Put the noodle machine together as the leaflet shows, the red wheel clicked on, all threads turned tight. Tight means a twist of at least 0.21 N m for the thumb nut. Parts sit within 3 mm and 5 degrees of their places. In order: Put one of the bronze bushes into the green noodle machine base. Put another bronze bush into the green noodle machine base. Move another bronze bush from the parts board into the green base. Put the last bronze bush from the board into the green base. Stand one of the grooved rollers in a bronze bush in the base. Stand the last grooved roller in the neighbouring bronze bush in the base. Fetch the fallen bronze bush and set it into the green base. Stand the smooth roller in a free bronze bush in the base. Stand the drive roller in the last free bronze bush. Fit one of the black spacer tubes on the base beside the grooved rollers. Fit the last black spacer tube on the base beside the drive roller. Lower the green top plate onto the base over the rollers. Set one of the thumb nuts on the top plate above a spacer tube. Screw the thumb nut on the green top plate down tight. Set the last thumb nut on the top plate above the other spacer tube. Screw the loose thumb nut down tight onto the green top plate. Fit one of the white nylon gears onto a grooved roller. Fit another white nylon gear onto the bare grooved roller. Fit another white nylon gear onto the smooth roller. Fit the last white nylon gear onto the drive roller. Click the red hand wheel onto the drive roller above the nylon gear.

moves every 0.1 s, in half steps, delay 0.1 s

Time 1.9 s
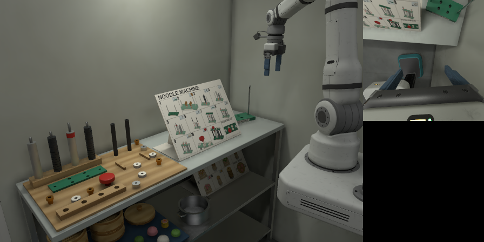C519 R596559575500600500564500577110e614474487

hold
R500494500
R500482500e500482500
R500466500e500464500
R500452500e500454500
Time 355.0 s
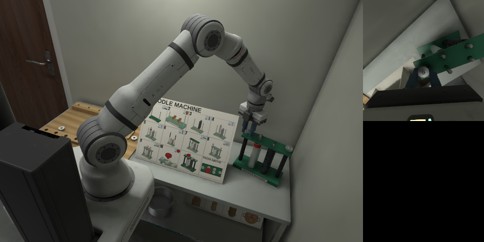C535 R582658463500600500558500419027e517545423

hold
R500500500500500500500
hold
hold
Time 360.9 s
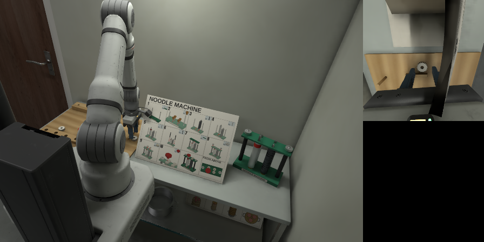C535 R452692491500600500473500404044e452546459

hold
R500502503
R501504504
R501504504
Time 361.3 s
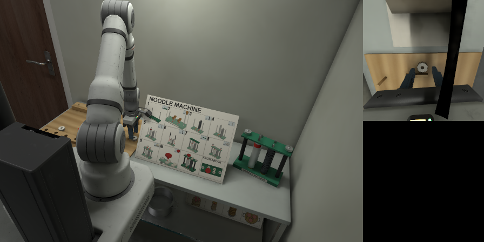C535 R452693492500600500473500404044e452546460

R503504503
R501510502
R500516500
R500522500
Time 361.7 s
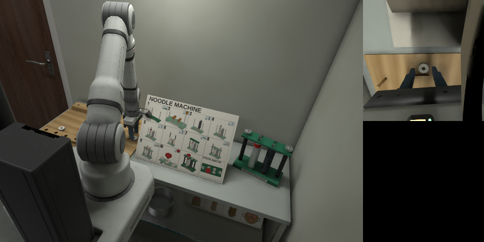C535 R452696492500600500473500404044e452548461

R500524500
R500518500
R500510500
hold
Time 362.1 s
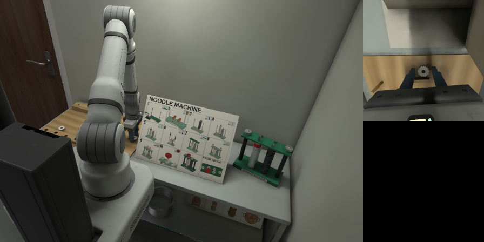C535 R452699492500600500473500404044e452551464

hold
R500500500500500500460
R500500500500500500460
R500500500500500500460
R500500500500500500461
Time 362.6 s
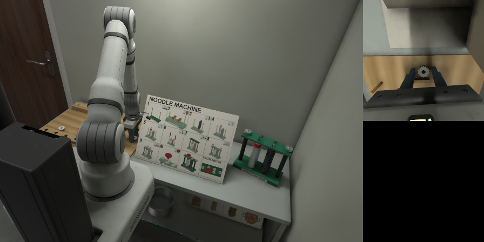C535 R452699492500600500473500404030e452551464

hold
hold
R500496500
R500480500
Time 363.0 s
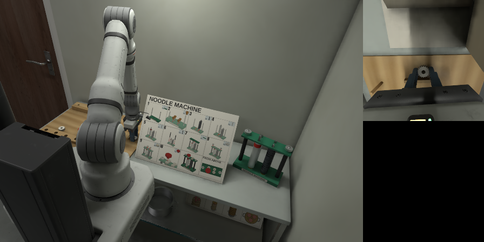C535 R452699492500600500473500404029e452551464

R500466500
R499472498
hold
hold
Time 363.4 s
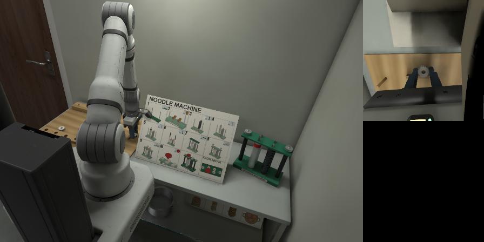C535 R452694492500600500473500404029e452547461

hold
R502472499
R502442499
R500408500
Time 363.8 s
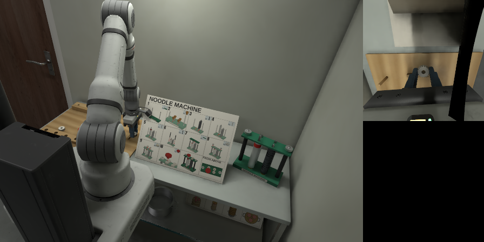C535 R452688492500600500473500404029e452543457

R499386498
R500372500
R502366499
R502364499
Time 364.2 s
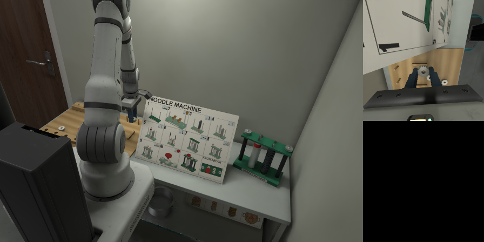C535 R452662492500600500473500404029e452527439

R504366499
R517374496500498500500
R536386491498492501500
R567414481498486501500
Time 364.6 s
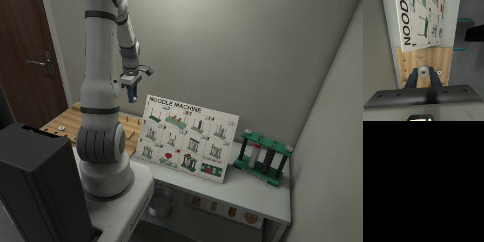C535 R458633491500600500477500403029e453517419

R596444476499480498500
R618472468499474498500
R627488466500472500500
R632494465500472500500
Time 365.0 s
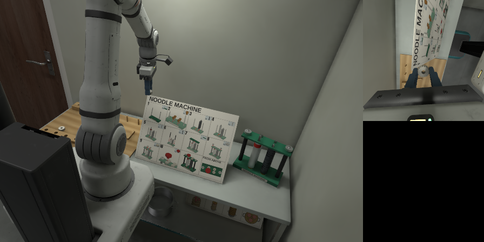C535 R482627484499600501495500400029e460514411

R633496464499470498500
R633498464499470498500
R632500465499470498500
R633500467500472497500
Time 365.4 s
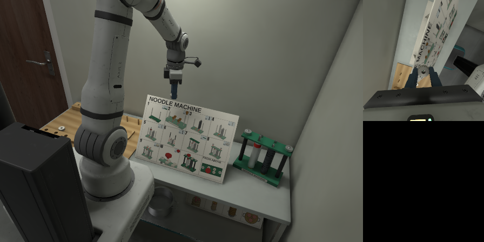C535 R507626478499600500514500401029e468515411

R634500466500472497500
R634500466499470498500
R634502466499470498500
R633502467500470500500
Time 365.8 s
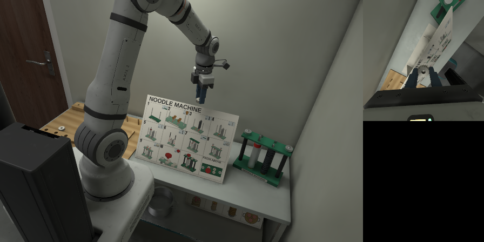C535 R534626470499600500535501406029e480518412

R634502466502472499500
R634502466500472497500
R634504466500470497500
R633508467499470498500
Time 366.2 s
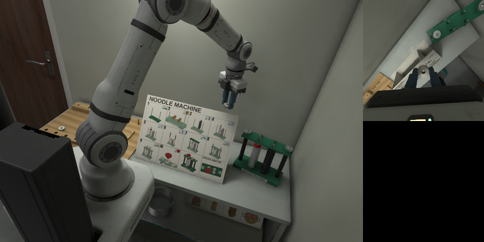C535 R562626463499600501554501416029e495525414

R632516465499472498500
R630532467502472499500
R624546469502474499500
R620560470499474498500
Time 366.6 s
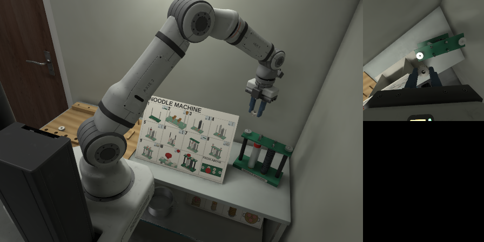C535 R589632456499600501570502428029e513537415

R611566472499476498500
R590570478500480497500
R564568484502486499500
R535562492
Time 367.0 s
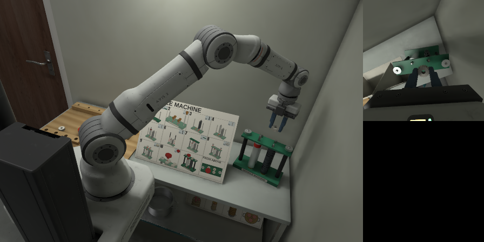C535 R608645451499600501579501439029e528554415

R513552500
R501532502
hold
hold
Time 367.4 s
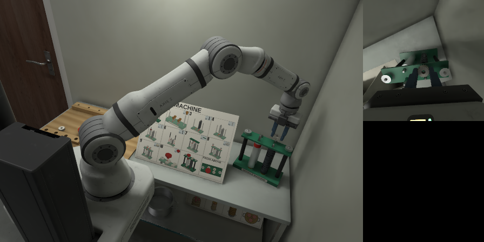C535 R610653451499600501580501440029e531558416

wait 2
R499504496
R499508493
R501510494
R500508500
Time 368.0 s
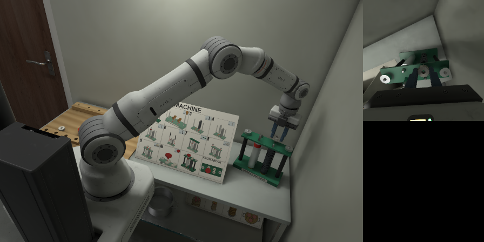C535 R610654450499600501580501440029e531558416

R500508500
R500508500
R500510500
R500510500
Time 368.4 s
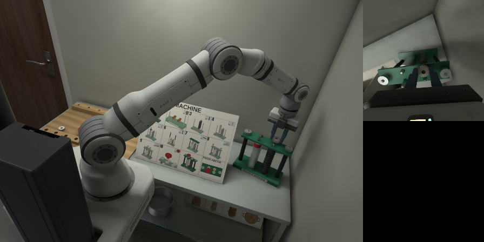C535 R610656450499600501580501440029e531559416

R500510500
R500508500
hold
hold
